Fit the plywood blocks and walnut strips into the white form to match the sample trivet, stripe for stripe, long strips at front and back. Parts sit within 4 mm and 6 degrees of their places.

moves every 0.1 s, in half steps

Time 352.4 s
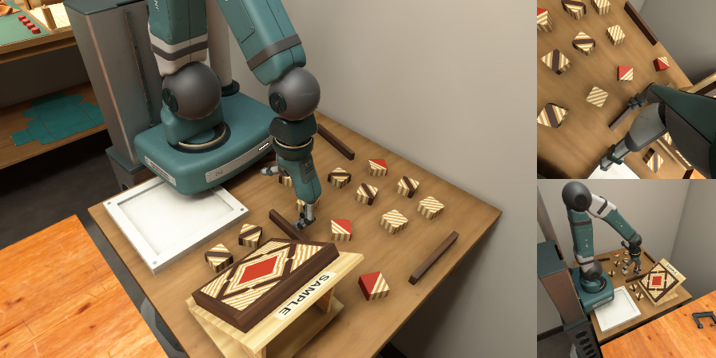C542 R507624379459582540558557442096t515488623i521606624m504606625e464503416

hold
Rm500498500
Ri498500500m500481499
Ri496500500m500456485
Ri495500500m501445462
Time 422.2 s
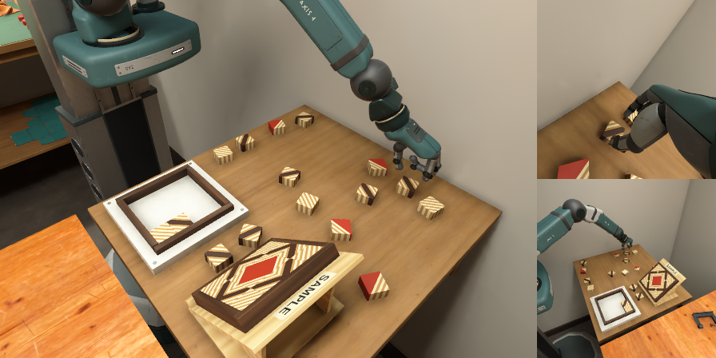C542 R579628401513598516577500437027t515517624i515576625m507543574e484523436

R500516500
R498532500
R498536500
R500530500t500505500i500496500
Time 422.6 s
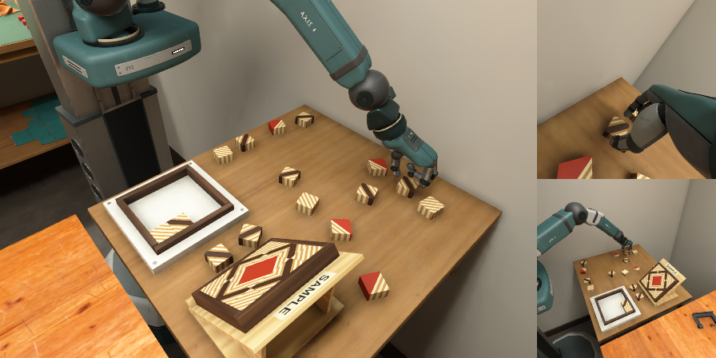C542 R579634401513598516577500437027t515517624i515576625m507543574e485527436

R500522500
R500516500i500496500
Rt500504500i500496500
Rt500499500i500496500
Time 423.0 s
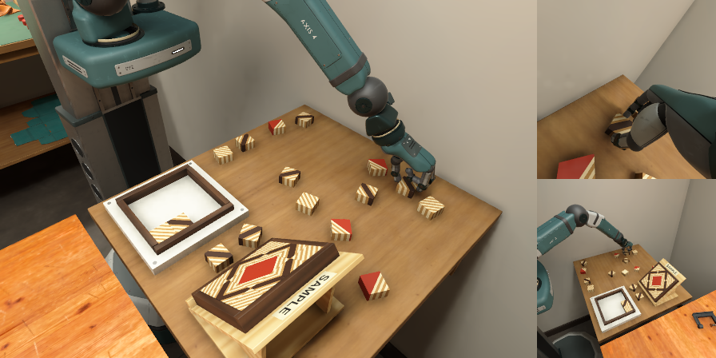C542 R579637401513598516577500437021t515521624i515572625m507543574e486529436

Rt500502500i500498500
Rt501506499i501495499m500500497
R500502500500498502500
R500502500493490505500t501507499i501494499m500500497
R502502502488480510500t500507499m500500497
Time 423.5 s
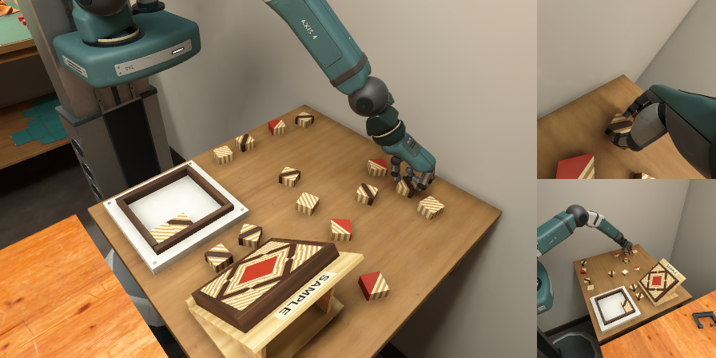C542 R579637401511598514579500439020t516522624i515571625m507543571e486530436

R504502503483474511500m500500497
R504502503481472510500m500500497
R504502503481472510500
R501500504482472509500m500500497
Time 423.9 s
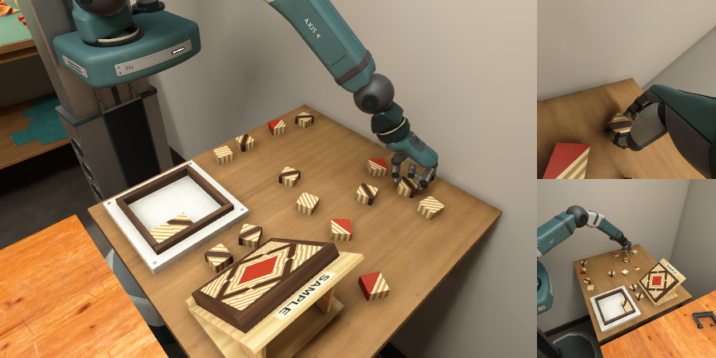C542 R579637401502600503590500456020t516522624i515571625m507543567e486531436

R501500504482472509500
R501502504482472507500
R501502504480472506500m500501499
R501502506481472504500
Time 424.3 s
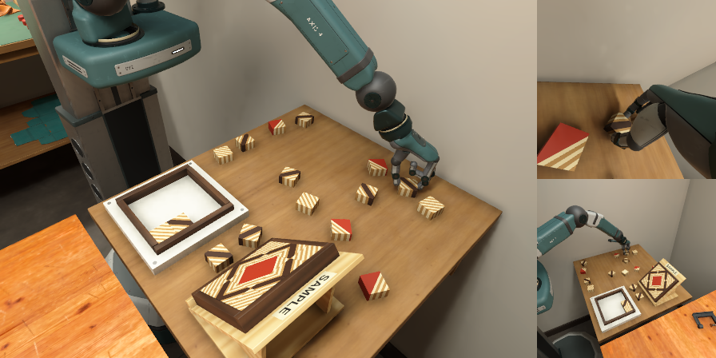C542 R579637401497599490597500475020t516522624i515571625m507544565e487531437

R501502506481472504500
R499500504481474504500
R499500504479474502500
R499498504480476500500
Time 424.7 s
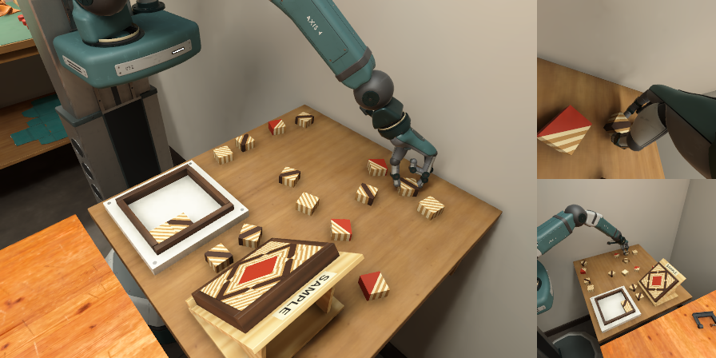C542 R579637402498597477600500492020t515522624i515571625m507544565e487530438

R495478503487484501500
R488458500496496501500
R457446491502506500500
R421448486504512499500
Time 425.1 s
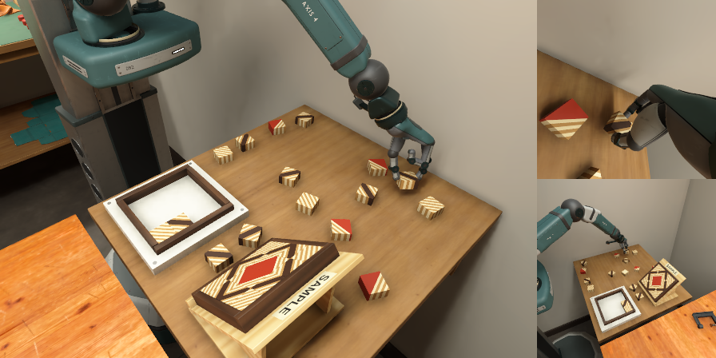C542 R575630401500595470600500500020t515522624i515571625m507544565e484521439

R395456482504516499500
R382468480506518499500
R376478476506520501500
R374484476506520501500
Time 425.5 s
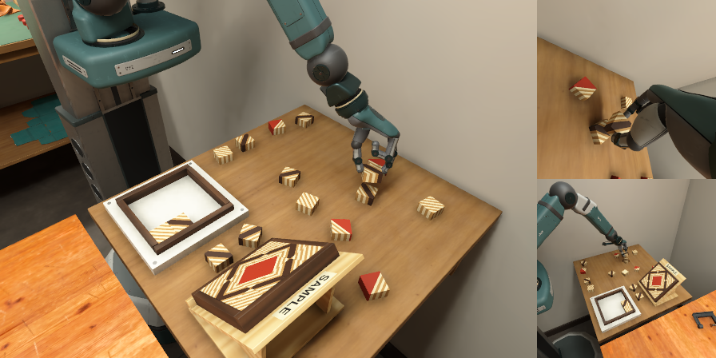C542 R552622398498596473599499487020t515522624i515571625m507544565e473504438

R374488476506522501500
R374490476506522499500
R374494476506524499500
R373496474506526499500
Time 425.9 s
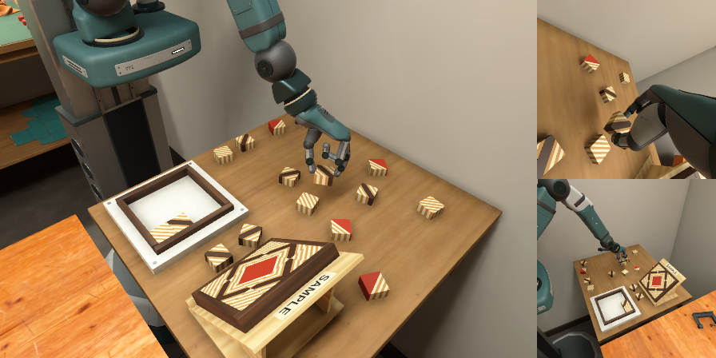C542 R526620394495597477596499472020t515522624i515571625m507544565e462493435

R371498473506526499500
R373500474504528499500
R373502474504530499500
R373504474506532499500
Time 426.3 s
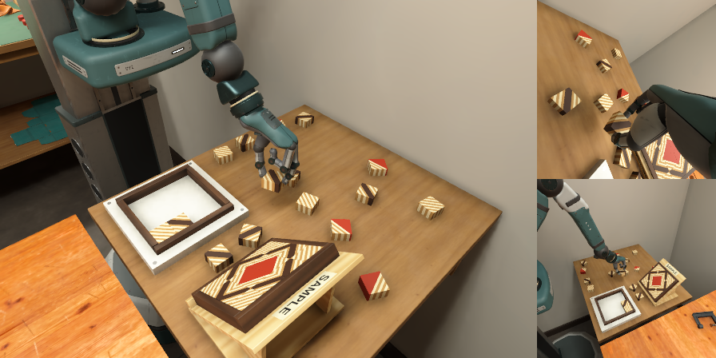C542 R503620390492598481590499456020t515522624i515571625m507544565e451487432

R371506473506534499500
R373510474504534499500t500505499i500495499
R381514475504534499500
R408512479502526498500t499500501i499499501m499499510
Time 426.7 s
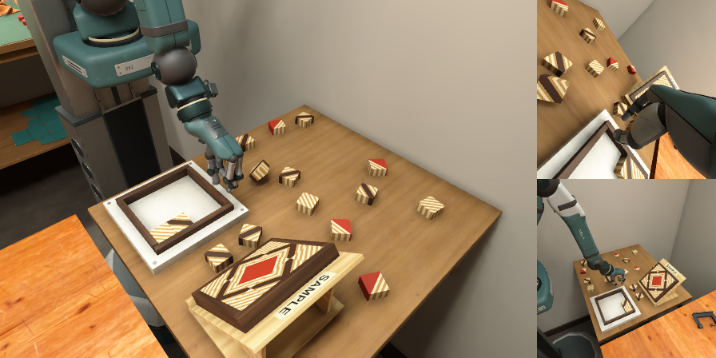C542 R474622385490599488574500433010t515529623i516564624m507544565e441485428

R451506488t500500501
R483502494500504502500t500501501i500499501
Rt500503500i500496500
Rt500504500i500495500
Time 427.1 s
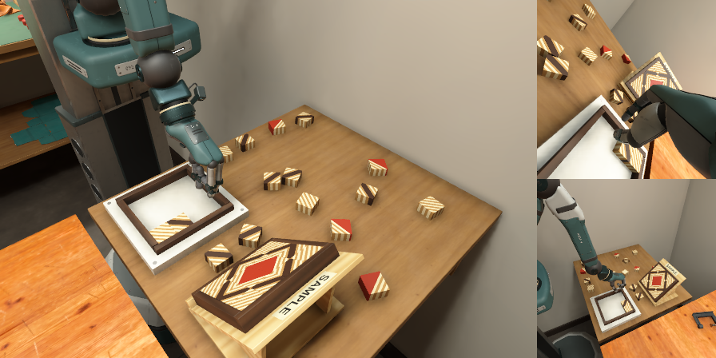C542 R468623384489599489570500429008t515530624i515563625m506543574e439485426

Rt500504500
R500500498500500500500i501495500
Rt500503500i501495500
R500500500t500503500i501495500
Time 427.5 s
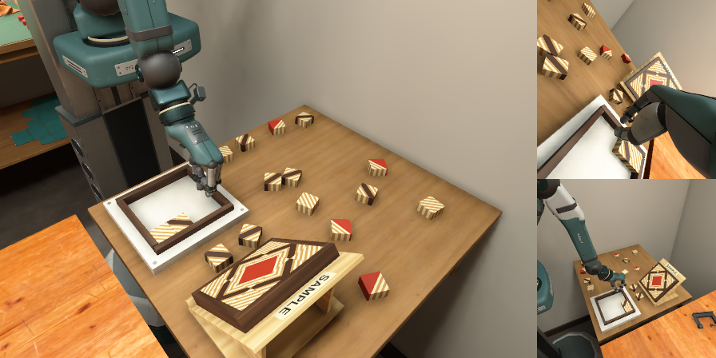C542 R468623384489599489570500429001t515534624i516557625m506543575e439485426

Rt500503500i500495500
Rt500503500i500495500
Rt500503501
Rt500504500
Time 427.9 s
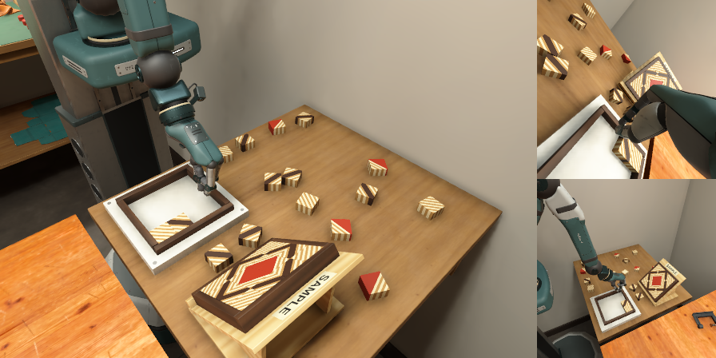C542 R468623384489599489570500429000t515537624i516553626m506543575e439485426

Rt499504500
Rt500502499i501497499
R507500506501504494500t500499500i500499500
R521502517505514485500t500490500i499510501
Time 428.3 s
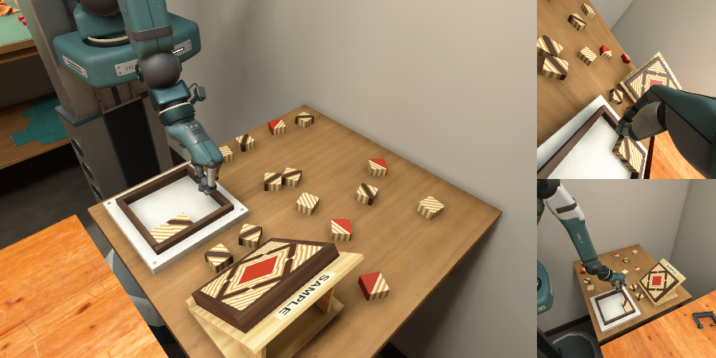C542 R469623384490599489569499428000t515539624i517551626m506543575e439485426

R539504530510524473500t500481500i498521501
R555506542514532460500t500480500i499524500
R567508551520538451500
R576510559526542444500i500509499
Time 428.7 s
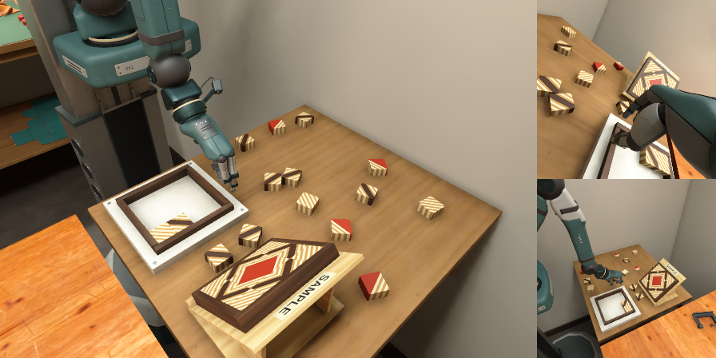C542 R480624392515599499551491414024t515519625i516574626m506543575e445488426

R576514559530540445500t500497500
R571516553529534449500
R556518544525526458500
R540520533519518469500
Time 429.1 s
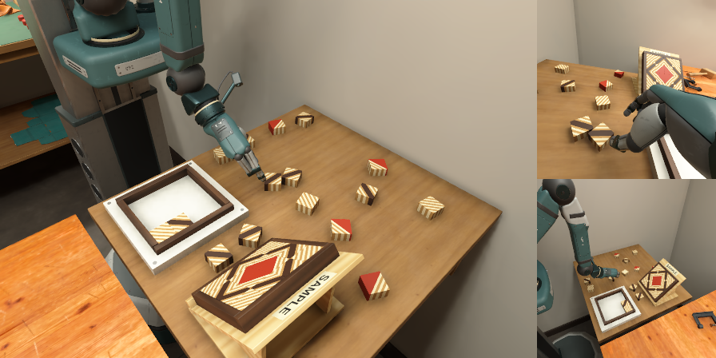C542 R495627404550586510525496403029t515516625i516577626m506543575e458496426

R526516522512510482500
R512508511506504491500
hold
R500498500500500500500
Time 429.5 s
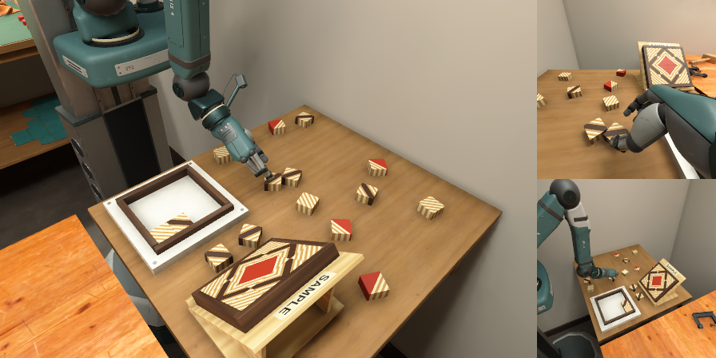C542 R499629406558581512520500402029t515516625i515577626m506543575e462500426

hold
hold
R504516501500500498500
R510532502
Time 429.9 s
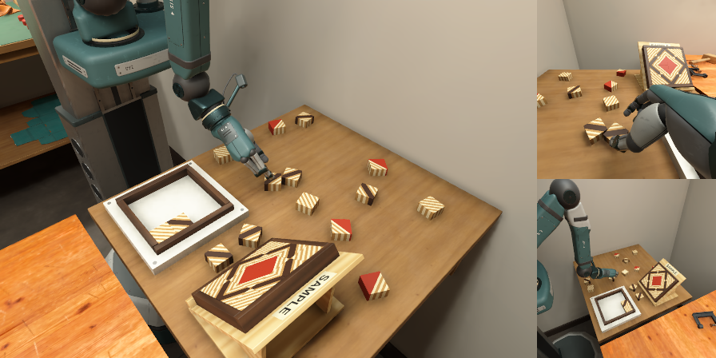C542 R499629406558580512520500402029t515516625i515577626m506543575e463501426

R512538500500500498500
R510530500500500498500t500507500i499495500
R506522501500500498500
R504516503500500498500i500494500
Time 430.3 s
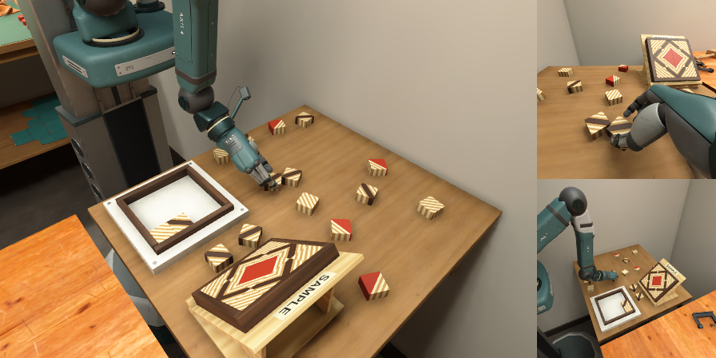C542 R501636407559579513521500402023t515521625i515574626m506543575e467508423

Rt500501500i500494500
R500504500t500502499i501496499
Rt501507499i501493499m500500498
Rt501508498m501500497
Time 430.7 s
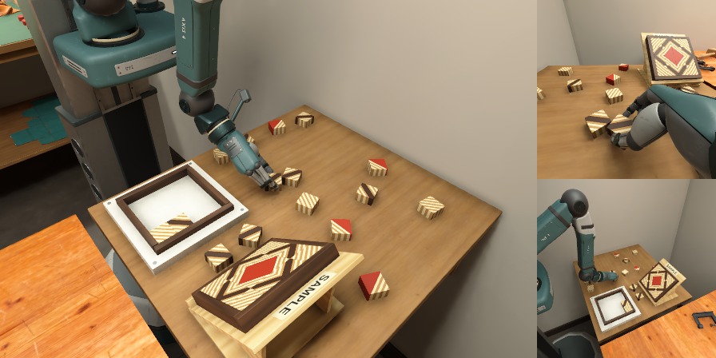C542 R502637407560579513521500402021t515521624i516572625m506543574e468510423

R500500500500498502500t500508499i500494499
R502500502498492512500m500500497
R502500502494482521500m500500497
R500498502492478527500i501493499m500500497
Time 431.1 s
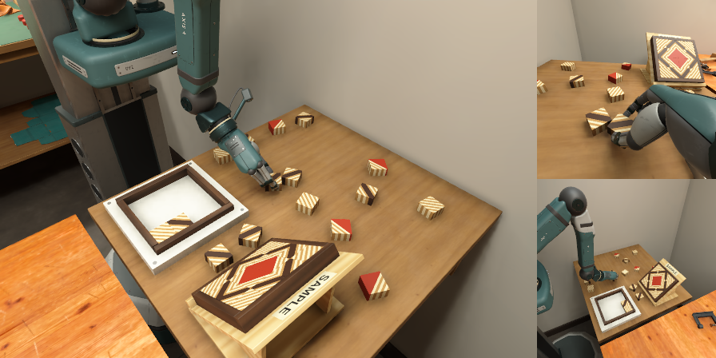C542 R502637407555582514525500403020t516523624i515573626m506543571e467507424

R499498504492476529500
R499498504490474527500m500500497
R499498504489472524500
R499498504489472522500
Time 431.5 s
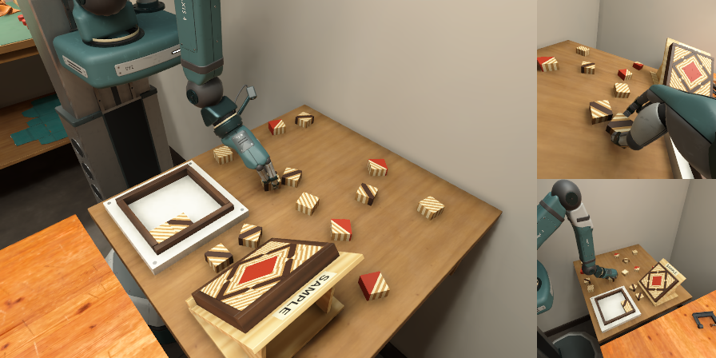C542 R501637408535592516542500409020t516523624i515573626m506543567e464502427

R499498504489472522500m500501498
R499500506488472520500
R498500508486470518500
R498500508486470518500
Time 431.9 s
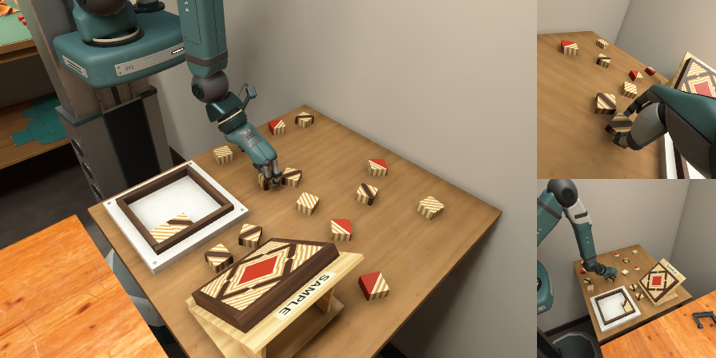C542 R500637409516598512562499421020t515523624i515572626m506544565e463499429

R496500507486470518500
R496500507485470515500
R496500507485470515500
R496500509483470513500
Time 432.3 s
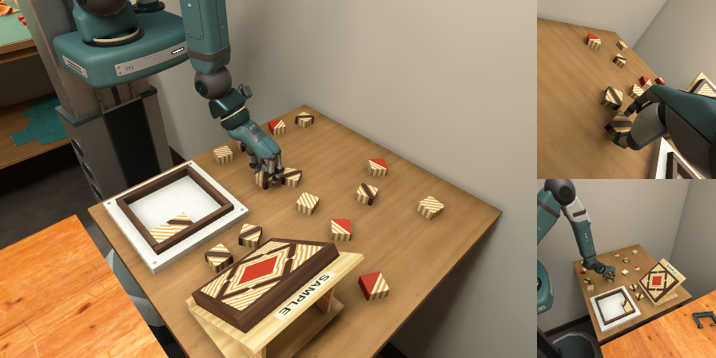C542 R498637410502600503578500437020t515523624i515572626m506544565e463497431

R496500509483468513500
R496500509481468510500
R496500509481470510500
R494500509482470509500
